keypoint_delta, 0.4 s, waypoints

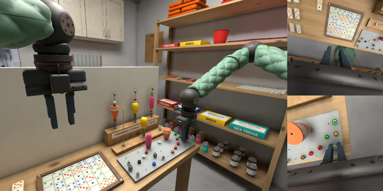R 217 370 609, 0 100 0, 77 0 64, 13. L -189 144 300, 0 100 0, 77 0 63, 24. Camera 401, 1 25 97, 100 -3 0

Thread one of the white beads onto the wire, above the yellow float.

R483428501510500508491500492 L501500500499500499499500499
